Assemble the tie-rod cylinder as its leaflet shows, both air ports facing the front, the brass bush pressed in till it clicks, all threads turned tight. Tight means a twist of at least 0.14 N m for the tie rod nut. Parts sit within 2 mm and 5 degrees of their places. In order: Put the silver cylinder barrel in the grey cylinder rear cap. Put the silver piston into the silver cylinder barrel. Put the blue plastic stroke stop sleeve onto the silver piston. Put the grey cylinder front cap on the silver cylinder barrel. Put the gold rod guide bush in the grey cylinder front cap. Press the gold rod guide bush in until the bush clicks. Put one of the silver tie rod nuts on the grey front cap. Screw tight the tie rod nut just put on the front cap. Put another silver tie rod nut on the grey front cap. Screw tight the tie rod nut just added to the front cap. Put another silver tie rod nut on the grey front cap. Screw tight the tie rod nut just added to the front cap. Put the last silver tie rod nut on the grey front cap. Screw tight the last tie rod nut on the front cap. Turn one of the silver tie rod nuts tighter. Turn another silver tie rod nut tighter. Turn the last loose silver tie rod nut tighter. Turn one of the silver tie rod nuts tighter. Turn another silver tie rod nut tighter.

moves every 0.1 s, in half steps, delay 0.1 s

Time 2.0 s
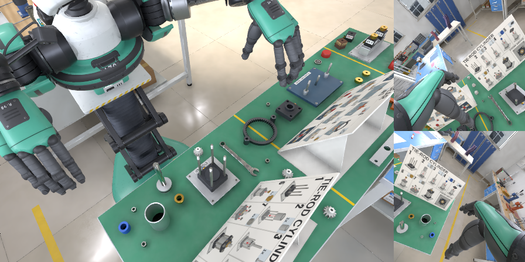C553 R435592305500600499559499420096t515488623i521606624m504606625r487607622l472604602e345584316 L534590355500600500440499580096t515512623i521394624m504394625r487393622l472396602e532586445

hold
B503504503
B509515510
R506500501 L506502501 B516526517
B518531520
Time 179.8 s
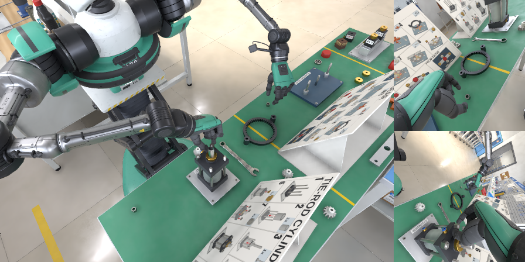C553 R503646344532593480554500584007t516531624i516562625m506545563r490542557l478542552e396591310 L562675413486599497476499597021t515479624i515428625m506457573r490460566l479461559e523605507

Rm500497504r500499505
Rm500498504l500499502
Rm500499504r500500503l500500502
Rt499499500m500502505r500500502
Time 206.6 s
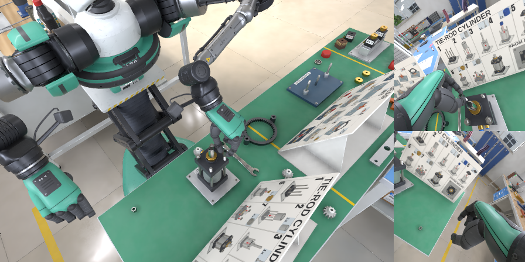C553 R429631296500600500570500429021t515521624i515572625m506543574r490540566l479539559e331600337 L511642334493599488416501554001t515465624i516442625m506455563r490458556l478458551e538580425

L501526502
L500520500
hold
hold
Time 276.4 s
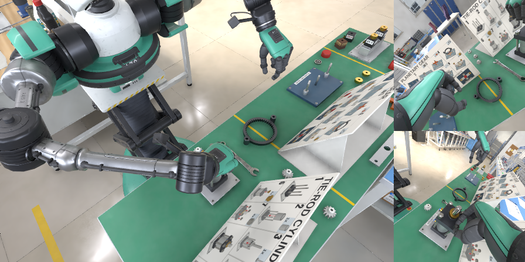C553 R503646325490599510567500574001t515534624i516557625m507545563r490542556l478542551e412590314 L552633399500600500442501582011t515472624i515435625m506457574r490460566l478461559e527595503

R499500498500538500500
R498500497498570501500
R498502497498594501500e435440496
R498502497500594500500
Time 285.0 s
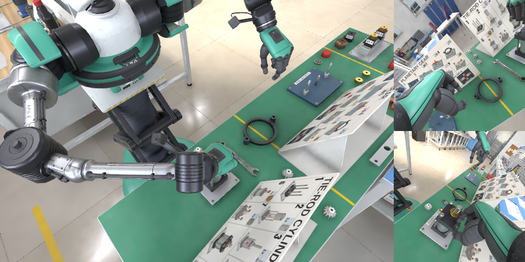C553 R502646325490599510564499577009t515530624i516564626m507543572r490540564l478539558e412603314 L552633399500600500442500582011t515472624i515435625m506457574r490460566l478461559e528595503

Rm500500502r500500502
Rl501500501
hold
hold
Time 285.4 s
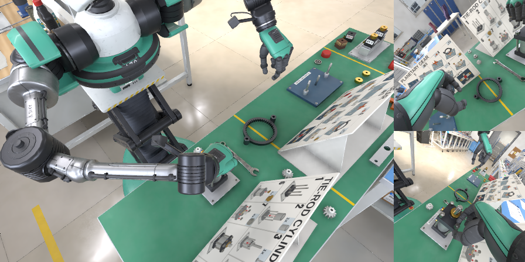C553 R502646325490599510564499577009t515530624i516564626m507543574r490540566l479539559e412603314 L552633399500600500442500582011t515472624i515435625m506457574r490460566l478461559e528595503

R500500500500494500500t500505500i500494500
R498502501500488500500
R500502503t500505500i501493500
Rt500505500i500498499
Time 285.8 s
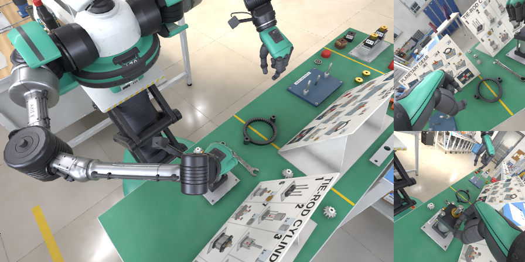C553 R502646325489599509560499580003t515534625i516560626m507543574r490540566l479539560e413604314 L552633399500600500442500582011t515472624i515435625m506457574r490460566l478461559e528595503

R500500500t500503499i501495498
R500500500500504500500t500508497i501490497m500500498r500500498l500500499
R500500500500518500500t501513495i502485495m500500497r500500497l500500497
R500500500498536501500t502515495i503484495l501500497
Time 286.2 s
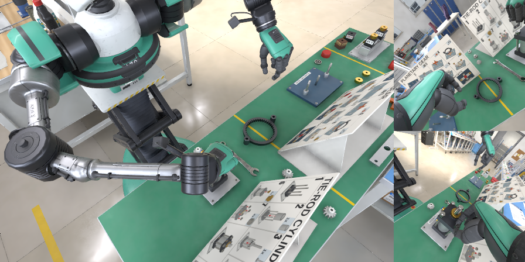C553 R502646325490599510567500574001t515535624i516558626m507544572r490540564l479539558e412604314 L552633399500600500442500582011t515472624i515435625m506457574r490460566l478461559e528595503

R499500498498568501500m500500497r500500497
R498502497498594501500m500500497r500500497l501501497e416478480
R496502498498600501500m500500497
R496502501498594501500m500500497r500500497
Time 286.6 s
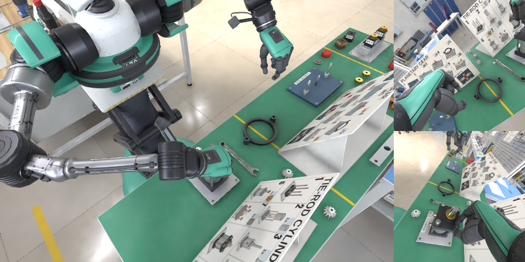C553 R502646325496599513596501526001t515535624i517557626m507544569r490540561l479540555e397600310 L552632399500600500442501582011t515472624i515435625m506457574r490460566l478461559e528594503

R497502500499590498500m500500497r500501497l500500498
R498502501497586500500e479486498
R497502502498586501500m500500497r500501497l500500498e500520500
R497502502498594501500e524542502
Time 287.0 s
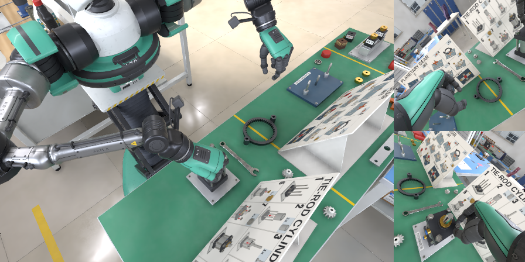C553 R502646325505599513593500463001t514535624i517557626m507544566r490541558l479540553e392598310 L552633399500600500442500582011t515472624i515435625m506457574r490460566l478461559e528595503

R497502502497606502500
R497502502497604502500t504514495m500501498r500501499l500501499
R497500502497590502500
R498500501497560502500
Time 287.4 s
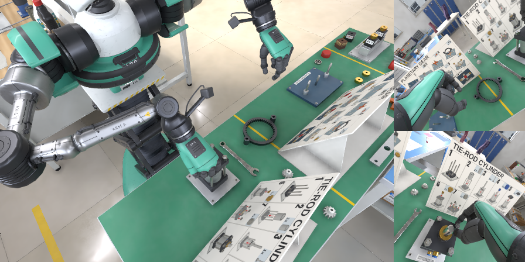C553 R502646325514599507545500411001t515535624i517558626m507545563r490542557l478541551e404602311 L552633399500600500442500582011t515472624i515435625m506457574r490460566l478461559e528595503

R500500503497526502500t504514495r499501499l500501499
R498500501
hold
hold
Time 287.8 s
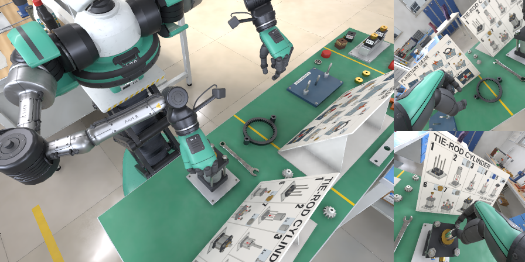C553 R502646325514599505534500406001t516535624i517558626m507545563r490543556l478542551e407602312 L552633399500600500442500582011t515472624i515435625m506457574r490460566l478461559e528595503

hold
hold
R500502503
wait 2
R501500504503490500500t502510497i500489496
R499500506503472500500t501503499i500497499
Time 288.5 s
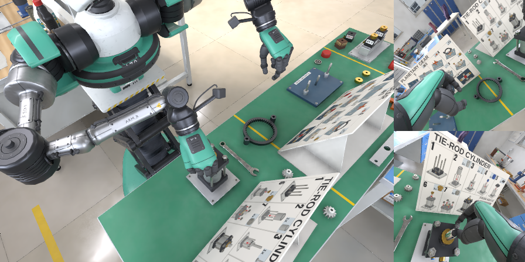C553 R502646325513599505535500406001t516535624i517558626m507545563r490543556l478542550e407602312 L552633399500600500442500582011t515472624i515435625m506457574r490460566l478461559e528595503

R498500504503436500500t500499500i501500500e447496489
R498502501503406500500t500498500i501500500
R500500500502396499500t500496500i501500499
R499500498503398498500t500496500i500500499e452494495
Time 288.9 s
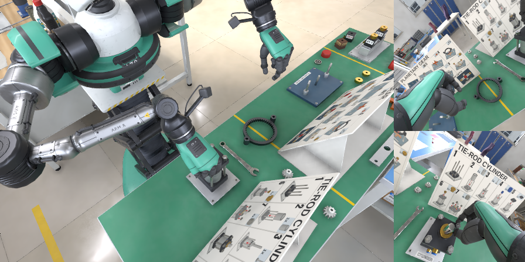C553 R502646326508599511577501436004t516534624i517562627m507545563r490543556l478542550e395602310 L552633399500600500442500582011t515472624i515435625m506457574r490460566l478461559e528595503

R500498497503402498500t500495500i500503499m500500502r500499502l500499501
R502498496502406496500t500498501i499502499m500499506r500499504l500499503
R502498499502408496500t499499501i498500499m500498507l501498506
R503496500503406498500i499498498m500499507r500499506l500499504
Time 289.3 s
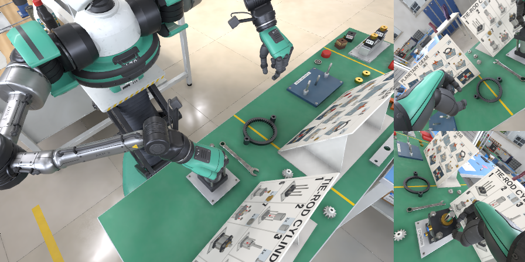C553 R502646325499599513600501502011t516530624i515568626m507544567r490542558l478541552e394604310 L552633399500600500442500582011t515472624i515435625m506457574r490460566l478461559e528595503

R502496503503402498500i500495499m500499504
R500498507503404498500i501493498r500500503l500500502e578510515
R501496502502414499500i500497500m499500502r500500502
R502496499500446500500i500499500r500500502
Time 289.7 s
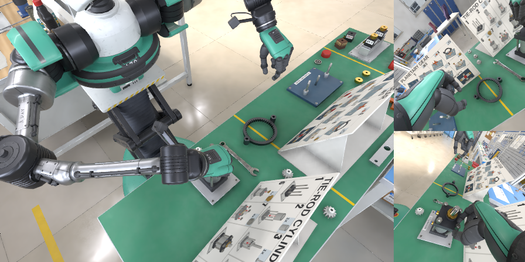C553 R502646325491599511576500565008t515530625i515564625m507542572r490541563l478540556e409606313 L552633399500600500442500582011t515472624i515435625m506457574r490460566l478461559e528595503

R502500499500480500500i500500501l501500502
R499500498m500501502r500500502
hold
Rr500499501
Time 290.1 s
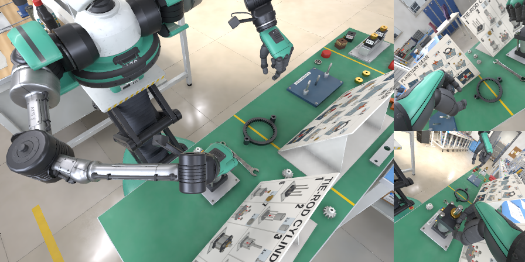C553 R502646325490599510564499577008t515530625i515564626m506543574r490541566l479540559e412606314 L552633399500600500442500582011t515472624i515435625m506457574r490460566l478461559e528595503

Rl500499501
hold
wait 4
R499500498
hold
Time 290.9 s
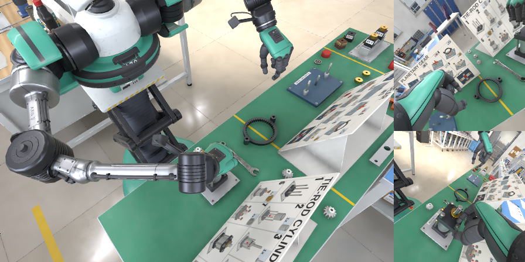C553 R502646325489599509564500576008t515530625i515564626m506543574r490540566l478539560e412606314 L552633399500600500442500582011t515472624i515435625m506457574r490460566l478461559e528595503

hold
hold
R500500500500528500500t500506500i501494500
R497502500498554501500
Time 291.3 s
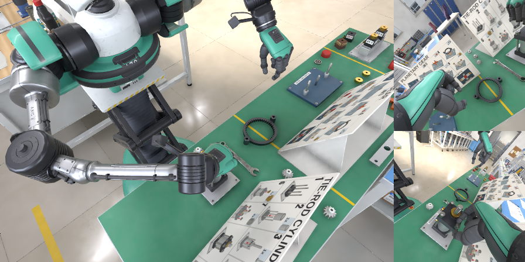C553 R502646325490599510570500571007t515531625i516563626m506543574r490540566l478539560e410607313 L552633399500600500442500582011t515472624i515435625m506457574r490460566l478461559e528595503

R496502501498566501500t500506500i500494500
R496500501500562500500t500502499i500497499e443488487
R498500501502540499500t501506498i501492498m500500499r500500499l501500499
R501500502500518500500t501511496i502487495m500500497r500500497l501501497
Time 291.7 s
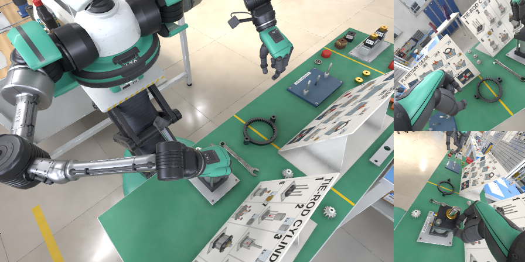C553 R502646325495599514593500537002t515535625i516560626m506544574r490540566l478539559e399605311 L552632399500600500442501582011t515472624i515435625m506457574r490460566l478461559e528595503

R503500500500518500500t501514495i503483494
R500500500500534500500t501514495m500500497r500500497
R497500500498558501500t501516495i502486495m500500497r500500497l501500498
R497500500498578501500m500500497l500500498
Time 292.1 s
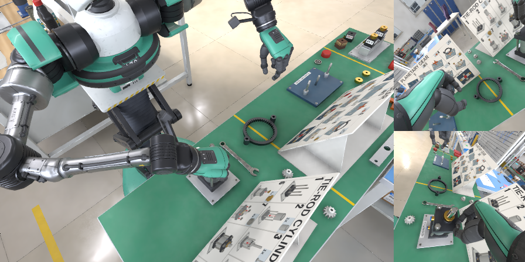C553 R502646325498599514599500512000t514535624i516558625m506544571r490540563l479540556e395603310 L552633399500600500442500582011t515472624i515435625m506457574r490460566l478461559e528595503

R497502500498588501500t503515495m500500497r500500497l500500498e479492498
R497502500498594501500m500500497r500500497l500500498e497506500
R497502500498600501500
R497500500497604502500m500500497r500501497l500501498
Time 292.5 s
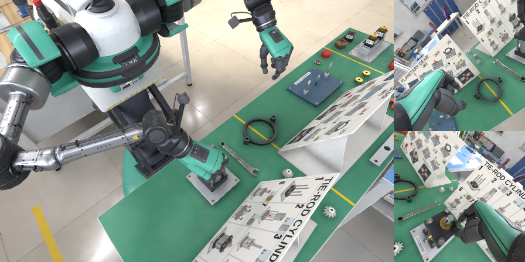C553 R502646325509599512579500439000t515536624i516559626m506544567r490540559l479540554e394603310 L552633399500600500442500582011t515472624i515435625m506457574r490460566l478461559e528595503

R497500502497600502500
R497500502497586500500
R498498501498562501500m500500497r500501499l500501498
R498498501498530501500
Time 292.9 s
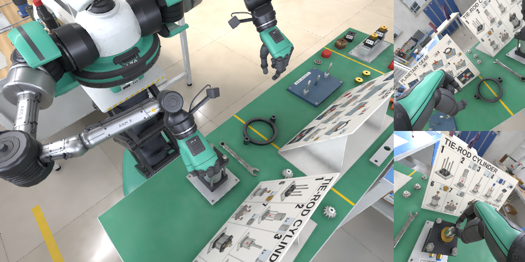C553 R502646325514599506538500407000t515536624i516558626m506544565r490541557l478541552e406603312 L552633399500600500442500582011t515472624i515435625m506457574r490460566l478461559e528595503

hold
Rm500501499r500501499
R497498500501500502500
hold
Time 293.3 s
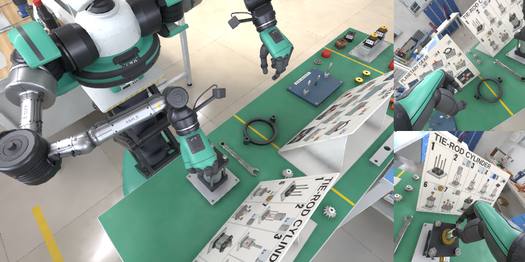C553 R502646325514599505534500406001t515536624i516558626m506545563r490542556l478542551e407603312 L552633399500600500442500582011t515472624i515435625m506457574r490460566l478461559e528595503

Rr499501499
R498498501500494500500t501508498i502492498r500501500
R498498501500484500500t500501500i500499500r500499500
R498498501501460502500t500499500i500501500r500499500
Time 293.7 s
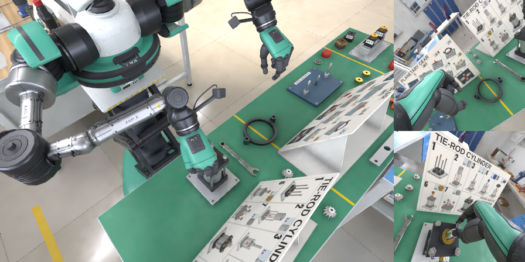C553 R502646325513599505539500408002t515535624i516559626m506545563r490542556l478542551e406603312 L552633399500600500442500582011t515472624i515435625m506457574r490460566l478461559e528595503

R497500500503422500500t500498500i499501500e436496487
R499500498504398499500t500498499i500501499
R499498498503396498500t500497500i500501499e441500494
R502498499503400498500t500496500i500502499e463494497
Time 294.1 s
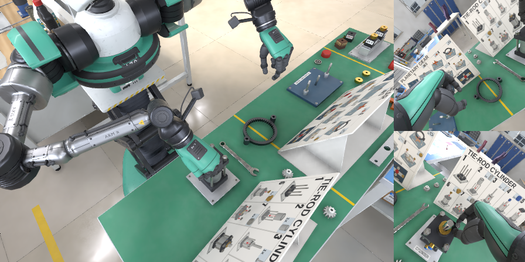C553 R501646325506599512587501450006t515533624i515563626m506545563r490541556l478542551e394603310 L552633399500600500442500582011t515472624i515435625m506457574r490460566l478461559e528595503

R503498498502402496500
R503498498502404496500
R503498498503402498500m500500502r500500503l500500502
R503498500503398498500i500499500
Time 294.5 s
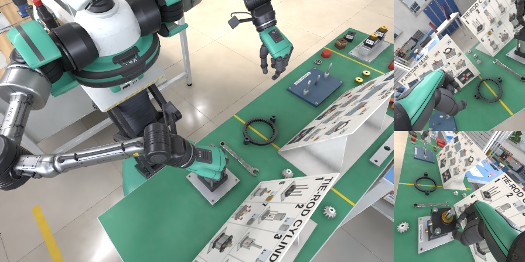C553 R501646325496599513598501519010t515530624i515565625m506545563r490541556l478542551e396605310 L552633399500600500442500582011t515472624i515435625m506457574r490460566l478461559e528594503

R504496499503402498500r500499504l500500502
R503498500503408498500m500497504r500499504l501498505e583504519
R503498500503432498500m500499504r500499504
R501498502502468499500m500498506r500500504l500499503
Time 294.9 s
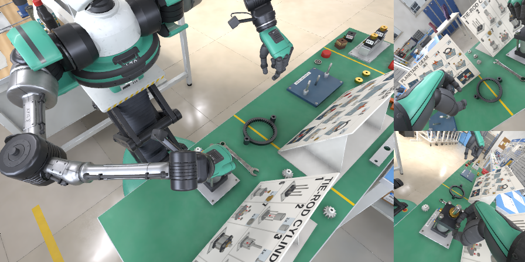C553 R502646325490599510565499576009t515530624i515565626m507543567r490540562l478540556e411607314 L552633399500600500442500582011t515472624i515435625m506457574r490460566l478461559e528595503

Rm500499504r500501503l500500502
Rm500501506r500500502l500500502
R499500498497500500500r500500502
hold
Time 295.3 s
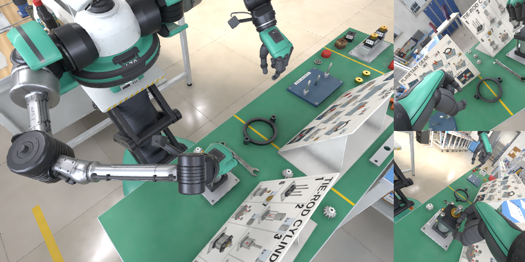C553 R502646325490599509564500577009t515530624i515564626m507544573r490540565l478540558e412607314 L552633399500600500442500582011t515472624i515435625m506457574r490460566l478461559e528595503

R500500500500500500500l501500501
hold
hold
Rt500505500i501495500
R500502500
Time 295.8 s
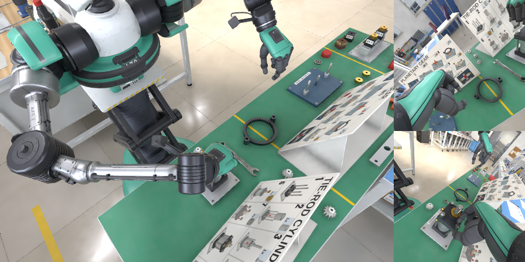C553 R502646325490599509564499577008t515530624i515564626m507544574r490541566l479540559e412607314 L552633399500600500442500582011t515472624i515435625m506457574r490460566l478461559e528595503

Ri501495500
R501500502500502500500t500504500i500499500
R501500502500516500500t500504500
R500500500498536501500t500502499i500496499
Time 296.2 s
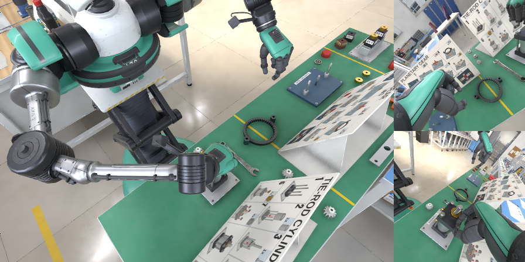C553 R502647325490599510568500573003t515534625i516561626m507544574r490541566l479540559e411607314 L552633399500600500442500582011t515472624i515435625m506457574r490460566l478461559e528595503

R498500501498568501500t500507497i501491497m500500499r500500499l500500499
R497500500498596501500t501512495i502486495m500500497r500500497l500500497e416484480
R496500501500602500500t502515495i502486495
R496500501499596498500m500500497r500500497
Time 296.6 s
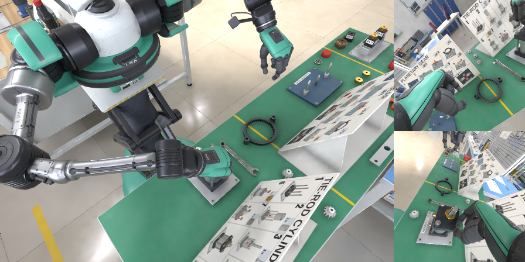C553 R502646325498599514599500512001t514536624i516558625m507544571r490540563l479540557e396605310 L552633399500600500442500582011t515472624i515435625m506457574r490460566l478461559e528595503

R497500500497590500500m500500497r500500497l501501498
R498500501498590501500t503513496m500500497l501501498e490506500
R498500501498592501500m500500497r500500497l501501498e512528503
R497500502498600501500m500500497r500500497l500500498
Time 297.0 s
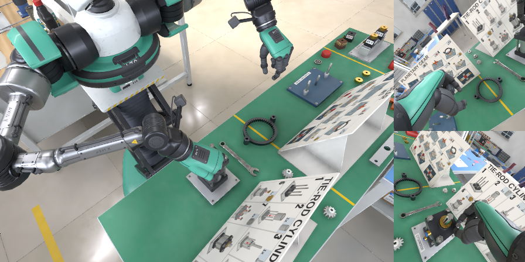C553 R502646325508599513585500447001t515536624i516559625m507544568r490540560l479541554e393605310 L552633399500600500442500582011t515472624i515435625m506457574r490460566l478461559e528595503

R497500502497606502500
R498498501497596502500m500500497r500501497l500500498
R500498503497578502500e567490513
R498498501497546502500m500500497l500501498
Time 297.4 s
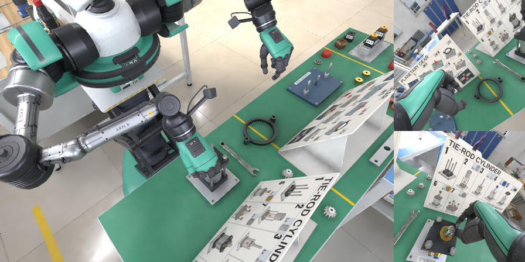C553 R502646325514599506537501407001t515536624i516559625m507544565r490541557l479541552e405606312 L552633399500600500442500582011t515472624i515435625m506457574r490460566l478461559e528595503

hold
Rm500501498r499501499
hold
hold
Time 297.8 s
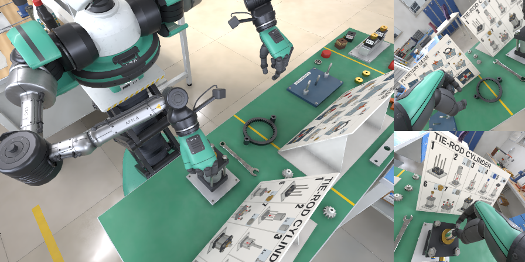C553 R502646325513599505534500406001t515535624i516558625m507545563r490542556l478541551e407605312 L552633399500600500442500582011t515472624i515435625m506457574r490460566l478461559e528594503

R498498501500490500500t501510497i502490497r500501500
R498496501500472500500t500503499i500497499r501500500
R498498501503438500500t500499500i500501500e449494488
R500498500503406500500t500498500r500499500
